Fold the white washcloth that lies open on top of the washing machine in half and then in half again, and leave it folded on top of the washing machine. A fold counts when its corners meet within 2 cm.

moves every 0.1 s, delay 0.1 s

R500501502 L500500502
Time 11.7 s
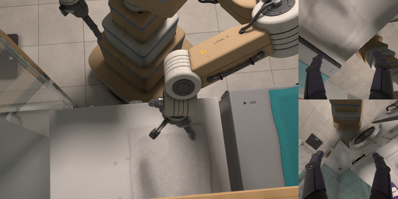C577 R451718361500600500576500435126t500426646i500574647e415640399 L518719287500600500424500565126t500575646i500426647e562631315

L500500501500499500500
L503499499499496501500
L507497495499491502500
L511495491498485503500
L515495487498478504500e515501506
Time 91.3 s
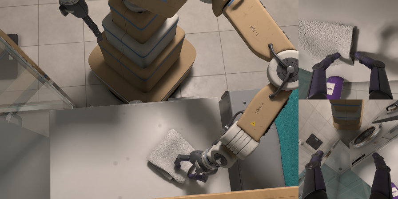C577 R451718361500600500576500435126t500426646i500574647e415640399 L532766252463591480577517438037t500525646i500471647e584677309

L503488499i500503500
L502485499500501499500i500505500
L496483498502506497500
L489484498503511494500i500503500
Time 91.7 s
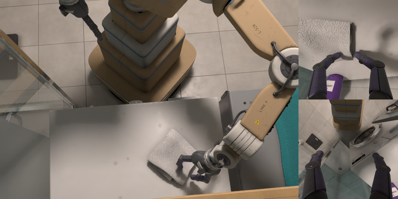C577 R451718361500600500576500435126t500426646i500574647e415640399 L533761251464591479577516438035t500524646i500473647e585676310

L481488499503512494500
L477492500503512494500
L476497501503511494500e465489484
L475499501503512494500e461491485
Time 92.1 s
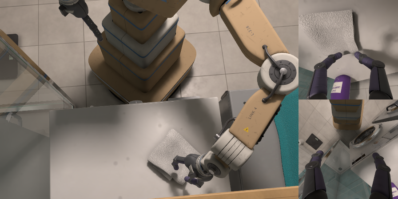C577 R451718361500600500576500435126t500426646i500574647e415640399 L527756251468594489567514427032t500524646i500476647e575673304

L478503501503513494500
L482507501503513494500
L489506501502509496500
hold
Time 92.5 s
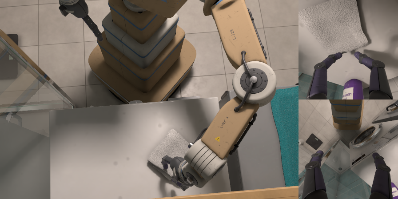C577 R451718361500600500576500435126t500426646i500574647e415640399 L518757251475597499554512417032t500524646i500476647e559671298

L500500502500500499500
hold
hold
L500501501
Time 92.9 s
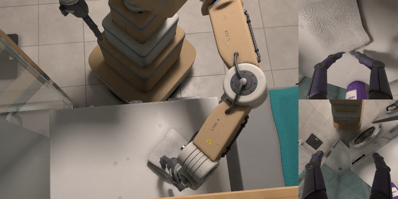C577 R451718361500600500576500435126t500426646i500574647e415640399 L517758251477597500552512415032t500524646i500476647e556671297

L499503502500501500500
L498504503499502500500
L498505503499502500500
L498505503499502500500
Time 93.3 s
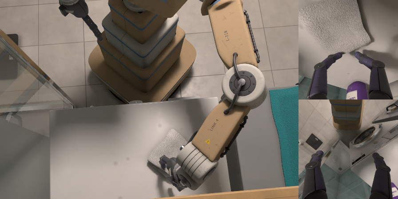C577 R451718361500600500576500435126t500426646i500574647e415640399 L517759251477597500551512415032t500524646i500476647e556672297

L498506503499502500500
L498506503500502500500
L499506502
L500506501
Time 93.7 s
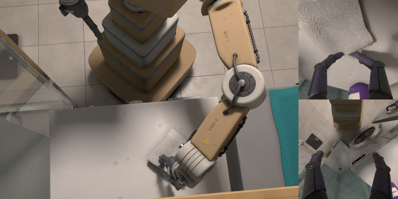C577 R451718361500600500576500435126t500426646i500574647e415640399 L516761252477597500548511413032t500524646i500476647e556673297

L500506501
L500506502
L500506502
L500505501
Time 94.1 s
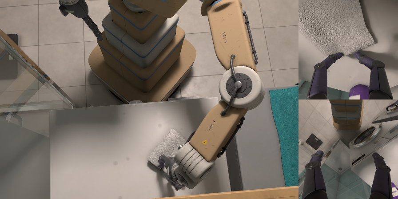C577 R451718361500600500576500435126t500426646i500574647e415640399 L516764252477597500548511413032t500524646i500476647e555674297

L500504501
L500504501
hold
L500503502
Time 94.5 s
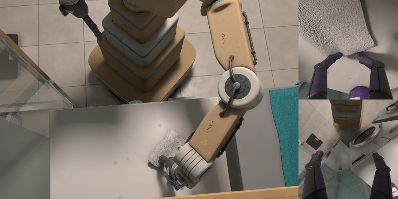C577 R451718361500600500576500435126t500426646i500574647e415640399 L516765252477597500548511413032t500524646i500476647e555675297

L500504502i500501500
L500504501
L500500501
hold
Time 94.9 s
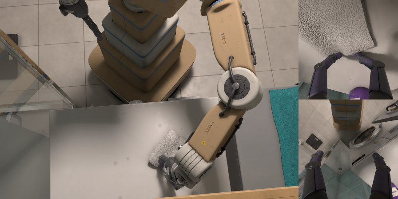C577 R451718361500600500576500435126t500426646i500574647e415640399 L516766252477597500548512413031t500524646i500476646e554675297

hold
hold
Li500501501
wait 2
L501502501501500501500
L501502501503500502500
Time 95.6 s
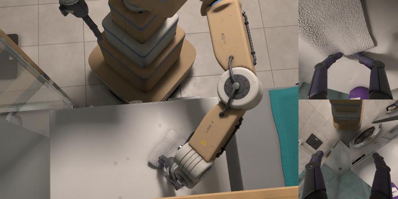C577 R451718361500600500576500435126t500426646i500574647e415640399 L516766252477597501548512413031t500524646i500477647e555675297

L501502501503500502500
L500502501
hold
L500502502
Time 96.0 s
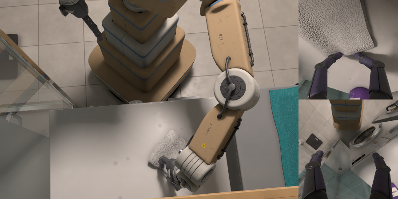C577 R451718361500600500576500435126t500426646i500574647e415640399 L516766252475597504548516413031t500524646i500477647e553676297

hold
Li500500499
hold
Lt500499500
Lt500501500i500498500
L500502502500498499500t500513500i500487500
L498502503500495499500t500515500i500485501
L497502504499494499500t500515500i500484501
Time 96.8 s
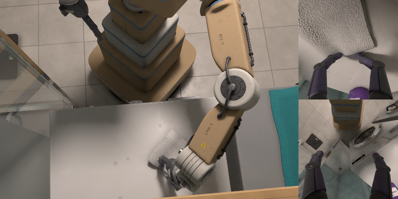C577 R451718361500600500576500435126t500426646i500574647e415640399 L516766252475597504549516414035t500526646i500475646e553676297

L497502504498494499500t500511500i500488501
L497502504498495499500t500509500i500491500
L497502504498495499500t500508500i500493500
L497502504499495499500t500498500i500504500
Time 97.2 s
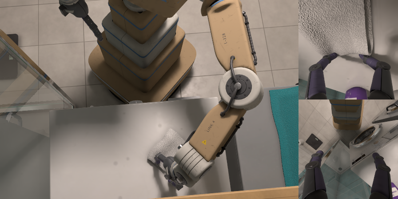C577 R451718361500600500576500435126t500426646i500574647e415640399 L515766253476597500555514418058t500537645i500463646e556676297

L497502504499496499500t500489499i500516498
L498502503499497499500t500480497i500528494
Lt500477495i500533491
Lt500485497i500521495
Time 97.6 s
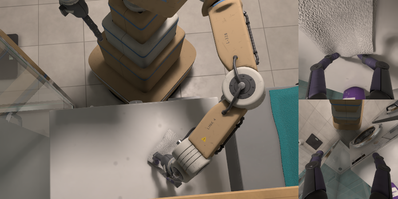C577 R451718361500600500576500435126t500426646i500574647e415640399 L513766253477597497560512421039t500529644i500473645e557676297

Lt500493500i500507500
Lt500498502i500498503
Lt500500502i500496504
Lt500501502i500495504
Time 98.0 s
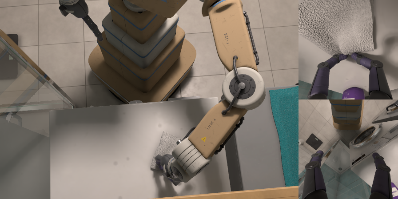C577 R451718361500600500576500435126t500426646i500574647e415640399 L514767253478597497561511421008t500515643i500491641e557676297

hold
Li500496502
hold
L500501501500501500500t500501501i500496502
L501501500501503501500t500504501i500493503
L502500499501505501500t500506501i500490503
L503500499501505501500t500506500i500490502
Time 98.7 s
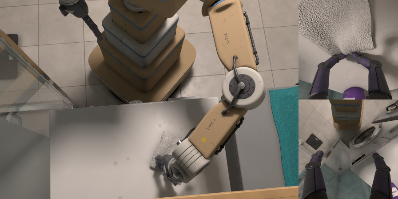C577 R451718361500600500576500435126t500426646i500574647e415640399 L514766253477597498559512420014t500517646i500487645e557676297

L503500499501505501500t500505500i500490501
L503500499501505501500t500504500i500492501
L503500499501505501500t500502500i500494501
L502500499501505501500
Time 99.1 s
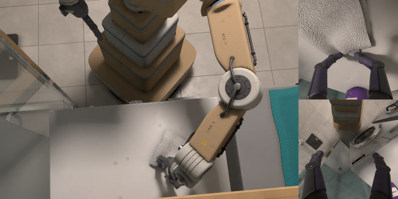C577 R451718361500600500576500435126t500426646i500574647e415640399 L515766252475597501553515416031t500524646i500477646e555676297

L502500500t500497499i500504499
Lt500493498i500512497
L500500501500500500500t500489497i500519494
Lt500499501i500503500
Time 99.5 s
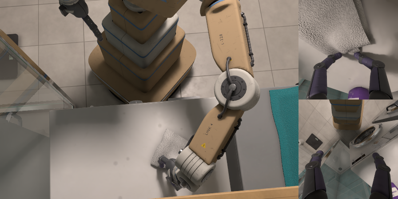C577 R451718361500600500576500435126t500426646i500574647e415640399 L516766252475597504549516414027t500522645i500478646e553676297

Lt500506502i500492503
Li500487504
Lt500504501i500489503
Li500492502
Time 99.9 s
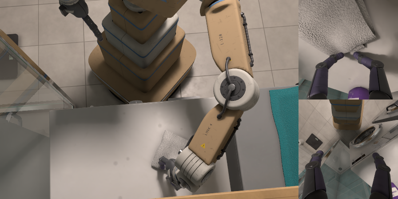C577 R451718361500600500576500435126t500426646i500574647e415640399 L516766251475597504549516414027t500523646i500479646e553676297

hold
hold
Li500499500
L500500502t500502500i500498500
L500495502i500499499
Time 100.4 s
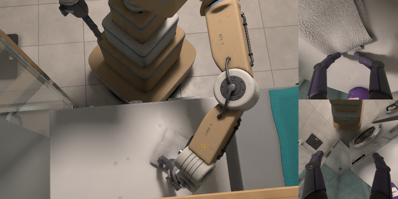C577 R451718361500600500576500435126t500426646i500574647e415640399 L516766251475597504549516414034t500524646i500473648e553676297

L501489501
L504480501500496502500i500501499
L509472501500491506500i500502500
L517471500499487508500i500503500
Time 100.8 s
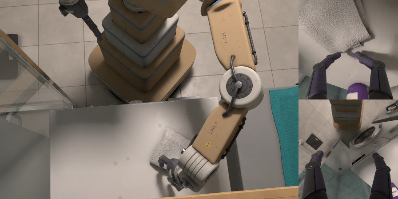C577 R451718361500600500576500435126t500426646i500574647e415640399 L517760251472596503552517416037t500526646i500473647e555674297

L524476498499486508500
L528482497500486508500
L530488495500487509500
L528493494500487508500
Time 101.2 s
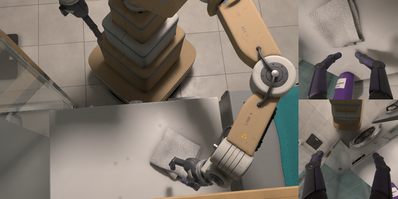C577 R451718361500600500576500435126t500426646i500574647e415640399 L527750250461592495565523428034t500526646i500475647e571672302

L525496493499487508500
L516499495499491505500
hold
L500500501
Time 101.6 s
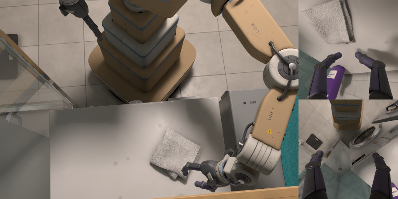C577 R452718361500600500576500435126t500426646i500574647e415640399 L535749247454588488573529438034t500526646i500475647e581674307

L499500502500500500500
L499500502t500497500i500503500
L494501503500504497500t500496499i500507498
L488503505501509494500t500497500i500502500
L481505508501512492500t500499500
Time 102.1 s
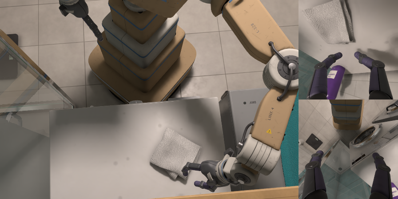C577 R452718361500600500576500435126t500426646i500574647e415640399 L534749247455589489572528437029t500523646i500478646e580673306

L477507509501512492500
L475510510501511492500
L476513510501510492500
L480515509501510493500
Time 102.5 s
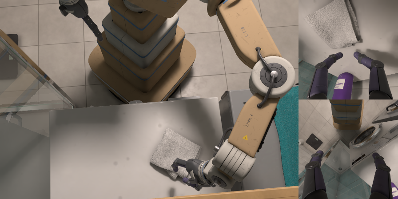C577 R451718361500600500576500435126t500426646i500574647e415640399 L526752250465593497563522426028t500522646i500478647e570672301

L485517507501511493500
L491513504500508495500
hold
hold
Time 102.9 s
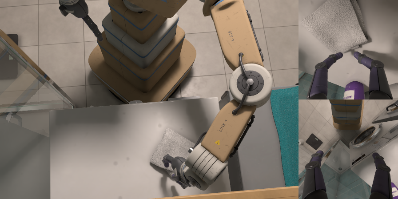C577 R451718361500600500576500435126t500426646i500574647e415640399 L519758252474596503554517418028t500522646i500478647e559673298

L500500502500500500500
hold
hold
L500502501
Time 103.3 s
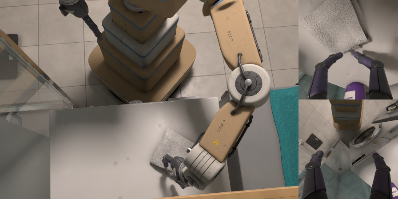C577 R451718361500600500576500435126t500426646i500574647e415640399 L519758253474596503554517417028t500522646i500478647e559673298

L500504501
L500506501
L500506502
L500506502
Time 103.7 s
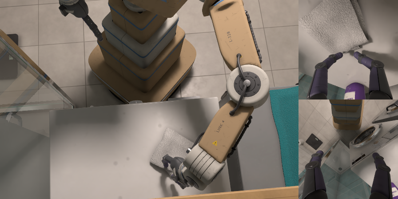C577 R451718361500600500576500435126t500426646i500574647e415640399 L519760252474596503554517417028t500522646i500478647e558674298

L500506502
L500506501
L500506501
L500506501
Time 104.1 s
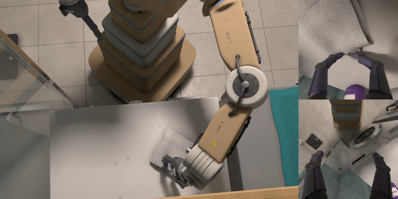C577 R451718361500600500576500435126t500426646i500574647e415640399 L519762253474596503554517417028t500522646i500478647e558675298

L500506502
L500505502
L500504501
L500503501
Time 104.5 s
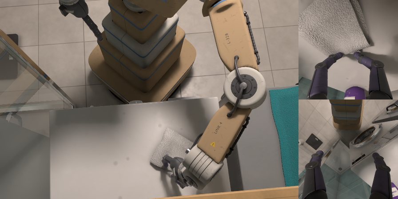C577 R451718361500600500576500435126t500426646i500574647e415640399 L519765253474596503554517417028t500522646i500478647e558677298

L500503502
L500503502
hold
hold
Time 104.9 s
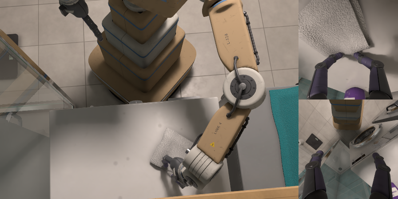C577 R451718361500600500576500435126t500426646i500574647e415640399 L519766253474596503554517418028t500522646i500478647e558677298

hold
L498502502500496499500t500511500i500489500
L497502503500493499500t500514500i500487500
L497502504499492499500t500514500i500486500e506497500
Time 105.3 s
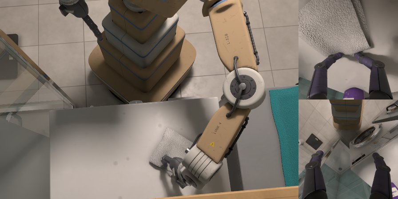C577 R451718361500600500576500435126t500426646i500574647e415640399 L519766253474597502557517419034t500526646i500475646e558677298

L498502504498493499500t500510500i500488500
L498501503498494498500t500508500
L497501503499494498500t500504500i500497500
L497501503499495499500t500495500i500509499
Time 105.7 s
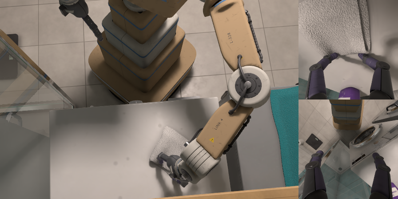C577 R451718361500600500576500435126t500426646i500574647e415640399 L518766253476597498564514425054t500535645i500465646e560676298

L497501503499496499500t500485498i500522496
L498501502499497500500t500477495i500532491
Lt500480495i500527492
Lt500490498i500513497
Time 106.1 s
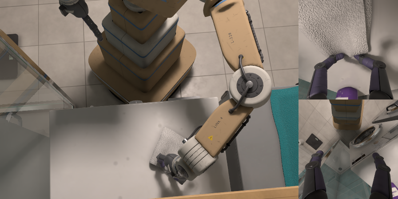C577 R451718361500600500576500435126t500426646i500574647e415640399 L517766254477597496568513428015t500518642i500487641e561676298

Lt500497501i500501502
Lt500500502i500496504
Lt500501502i500495504
Lt500502502i500495503
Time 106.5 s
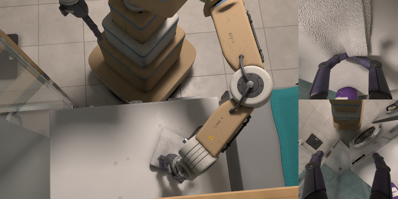C577 R451718361500600500576500435126t500426646i500574647e415640399 L517766254477597496568513428006t500514643i500492642e561676298

Li500496503
Lt500501501i500496502
Lt500501501i500496502
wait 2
L500499500t500503501i500494502
L499498499t500508501i500488502
L499496497t500511501i500486502
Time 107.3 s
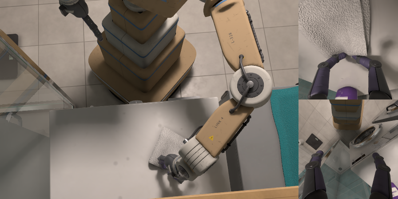C577 R451718361500600500576500435126t500426646i500574647e415640399 L517766254477597496568513428015t500518646i500486645e561676298

L500494496i500487501
L500491495i500490501
L500489496499499499500i500496500
L501487496497494498500i500499500
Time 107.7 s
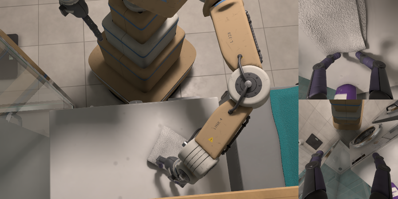C577 R451718361500600500576500435126t500426646i500574647e415640399 L517763251477597496568513428040t500528647i500472647e560675298

L504485497496488497500i500501500
L509486497495485497500
L513487497494485497500i500501500
L515491496494486496500
